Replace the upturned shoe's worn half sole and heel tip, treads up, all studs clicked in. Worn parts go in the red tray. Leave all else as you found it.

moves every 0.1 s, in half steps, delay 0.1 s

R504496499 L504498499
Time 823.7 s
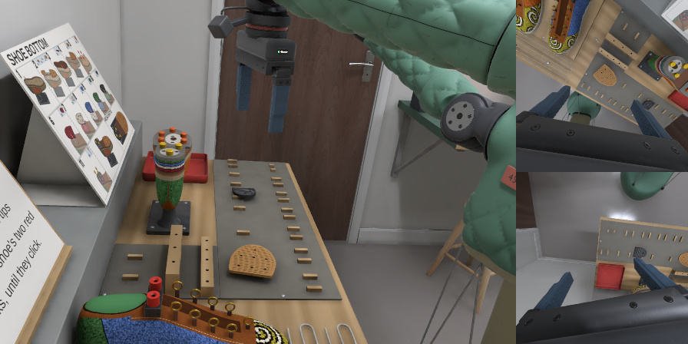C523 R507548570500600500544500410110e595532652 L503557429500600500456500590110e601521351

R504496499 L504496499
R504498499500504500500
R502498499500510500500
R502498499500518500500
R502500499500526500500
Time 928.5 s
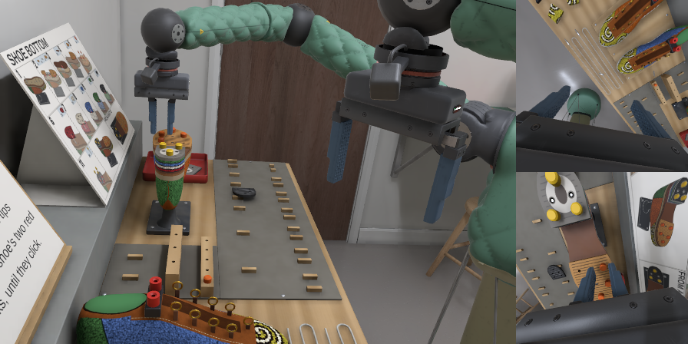C523 R454586491500600500401500489024e531528592 L538556366500600500426500567110e658521328

R545466409
R547478403
R548486399
R549494401
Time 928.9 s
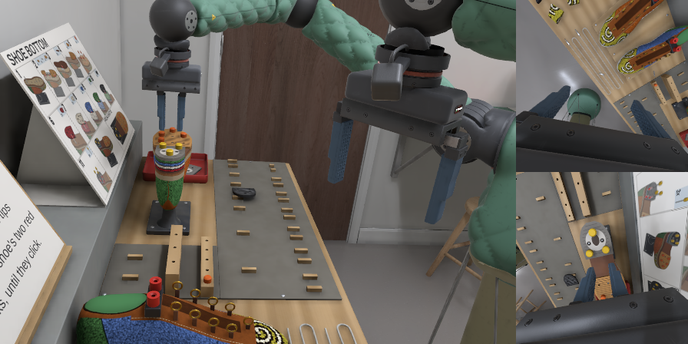C523 R463580472500600501401500489024e529514579 L538557366500600500426500567110e658521329

R551500400
R551508400
R549516401e475470407
R545526404e473480408
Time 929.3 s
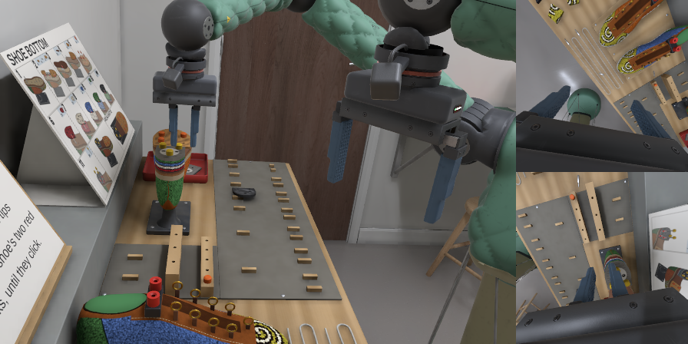C523 R472581451500600501401500489024e527505563 L538556366500600500426500568110e658521329

R546536406
R543546411
R543554415
R537566425
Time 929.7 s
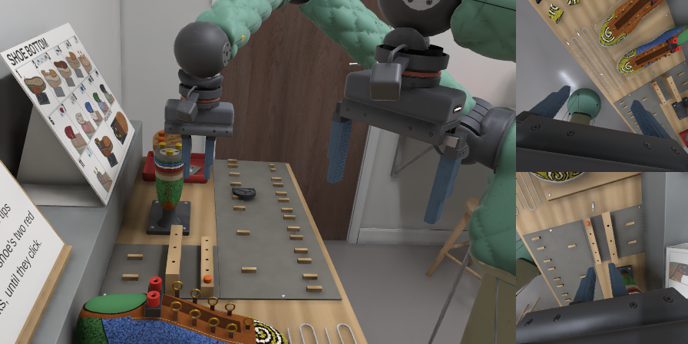C523 R481590432500600501401500489024e524501545 L538557366500600500426500567110e658520329

R532576434
R526588448
R520594462
R514598477
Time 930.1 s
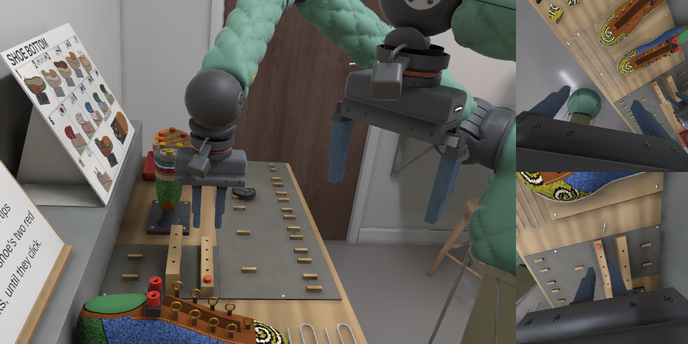C523 R487607419500600500401500489024e520503530 L538557366500600500426500568110e658520329

R509590489
R505570496
R502542499e479532473
R503518501
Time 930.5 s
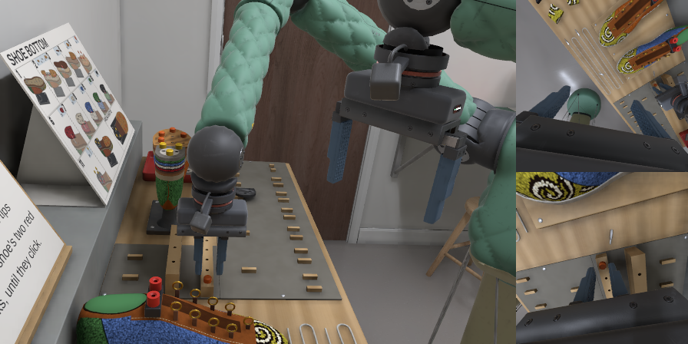C523 R488625416500600500401500489024e516507524 L537557366500600500426500567110e658520329

hold
hold
hold
hold
hold
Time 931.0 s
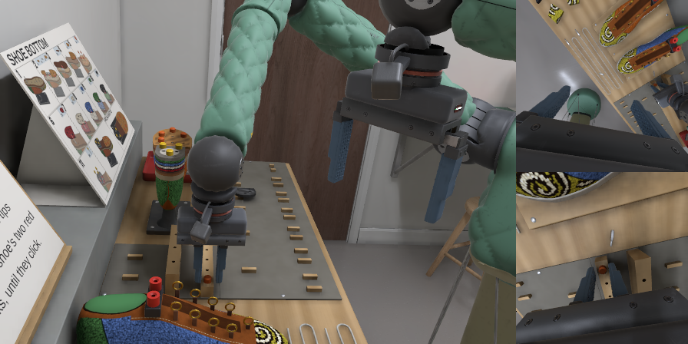C523 R488627416500600500401500489024e515508524 L538556366500600500426500567110e658520329

R500496500
hold
R502496499
hold
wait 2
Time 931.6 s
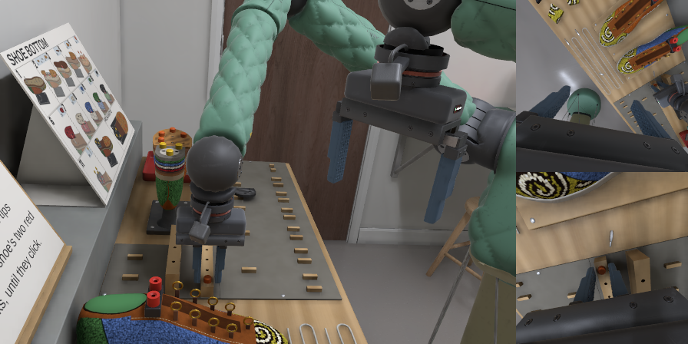C523 R488627416500600500401500489024e515508524 L538556366500600500426500567110e658520329

R503496501500500500475
hold
hold
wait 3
R502486499
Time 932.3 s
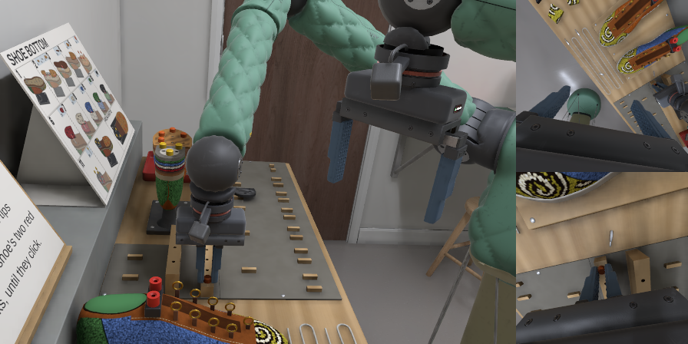C523 R488627416500600500401500489012e515508524 L538556366500600500426500567110e658520329

R502468499
R504446505
R507434517
R512426538
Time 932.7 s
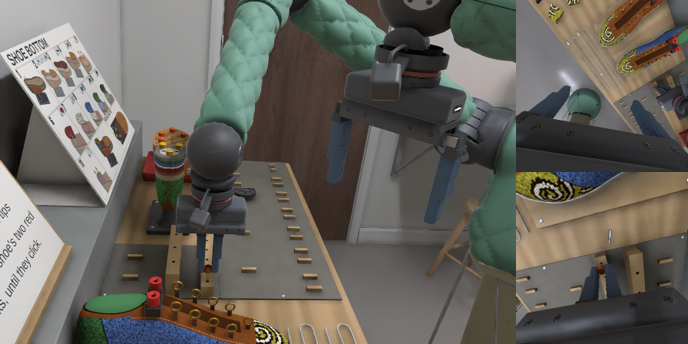C523 R488618418500600500401500489012e518505529 L538557366500600500426500567110e658520329

R514424565
R512426584
R505432597
R500438601
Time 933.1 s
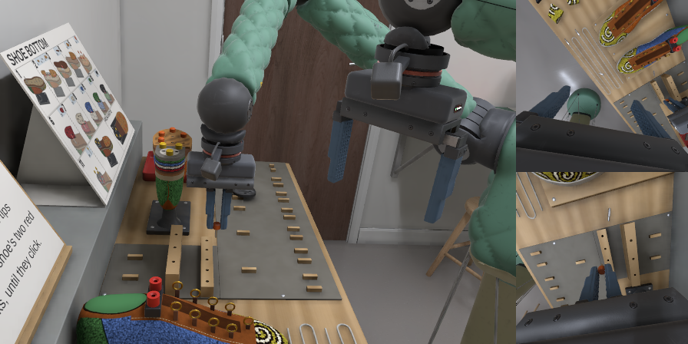C523 R490603433500600499401500489012e523503549 L538556366500600500426500568110e658520329

R494442600e517526595
R487444600
R480448605
R476452604
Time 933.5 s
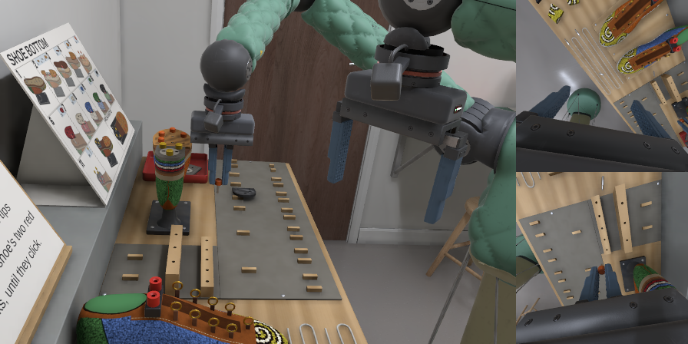C523 R487592454500600499401500489012e529509572 L538556366500600500426500567110e658521329

R470454604
R463458602
R455462604
R451468599
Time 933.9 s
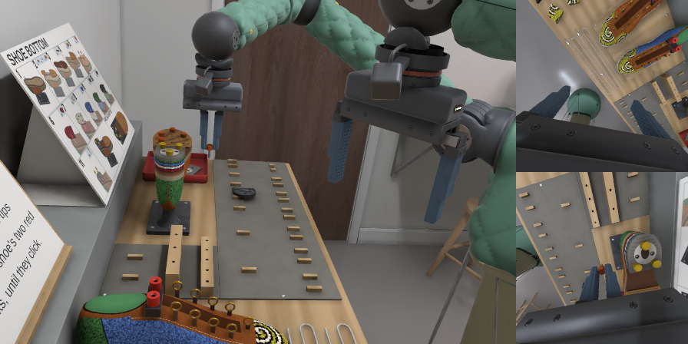C523 R479584475500600499401500489012e534520590 L538556366500600500426500567110e658521329

R443472599
R444486589
R448502575
R460518554503500501500
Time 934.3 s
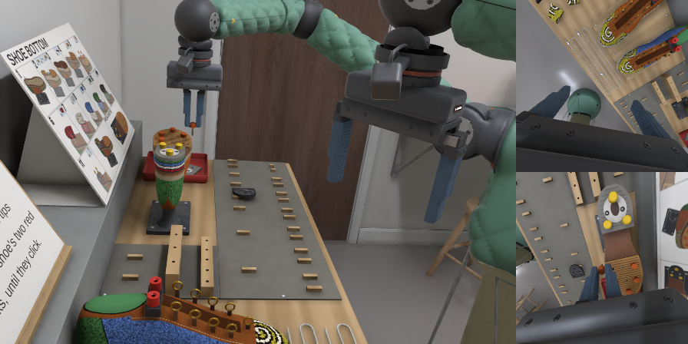C523 R467582493500600499401500489012e537530600 L538556366500600500426500567110e658521328

R482526529
R495524510
hold
R503500501
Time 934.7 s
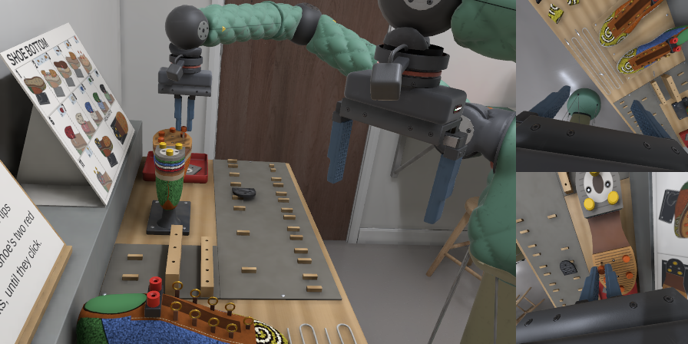C523 R464587496500600500401500489012e537532601 L538557366500600500426500567110e658521328

hold
hold
hold
hold
R505500503
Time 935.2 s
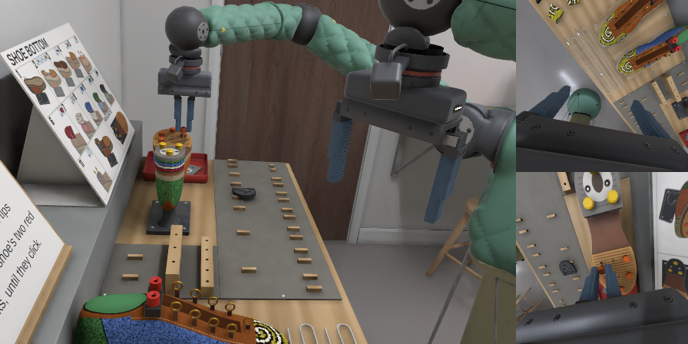C523 R464587496500600500401500489012e537533601 L538556366500600500426500567110e658521328

R505506503
R505508503
R505508503
R504508501
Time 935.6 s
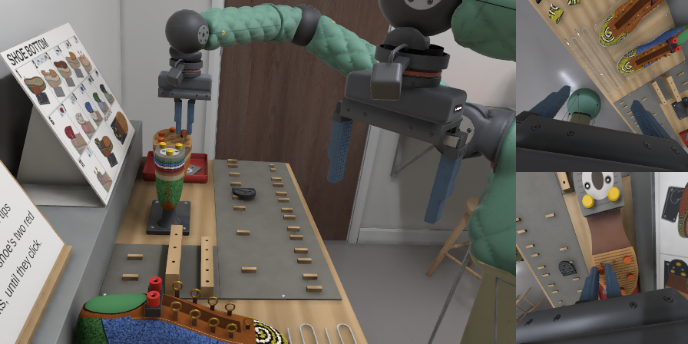C523 R464589497500600500401500489012e537534602 L538556366500600500426500567110e658521328

R504508501
hold
hold
hold
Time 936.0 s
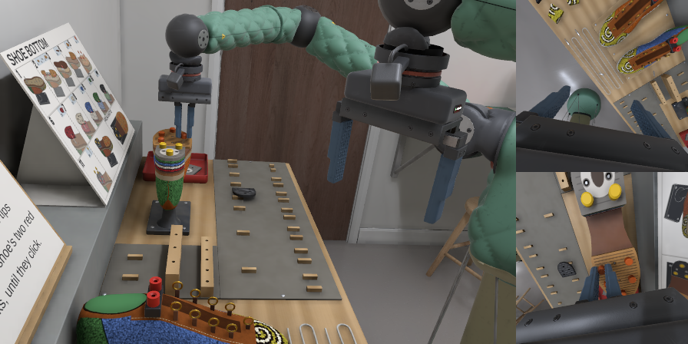C523 R465590497500600500401500489012e536534602 L538556366500600500426500567110e658521328

hold
hold
R505496503
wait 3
R504508501
R504516499
